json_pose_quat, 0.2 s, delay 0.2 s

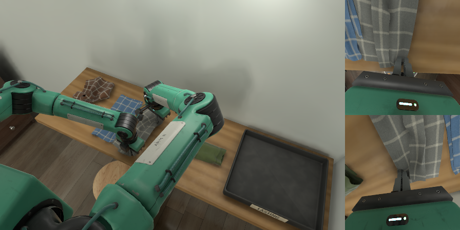R 681 -136 18, 5 -3 -100, 42 91 -1, 2. L 489 -85 14, 1 1 -100, -27 -96 -2, 8. Base. Camera 85 -393 927, 57 18 -80, 31 -95 0
{"right": {"position": [0.681, -0.136, 0.018], "rotation": [0.027, 0.217, 0.976, -0.012], "gripper": 0.002}, "left": {"position": [0.489, -0.085, 0.014], "rotation": [0.007, -0.990, 0.138, -0.004], "gripper": 0.008}, "base": [0.000, 0.000, 0.000]}

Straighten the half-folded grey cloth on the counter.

{"right": {"position": [0.681, -0.131, 0.042], "rotation": [0.027, 0.182, 0.983, -0.010]}, "left": {"position": [0.491, -0.076, 0.040], "rotation": [-0.001, -0.989, 0.151, 0.000], "gripper": 0.005}}
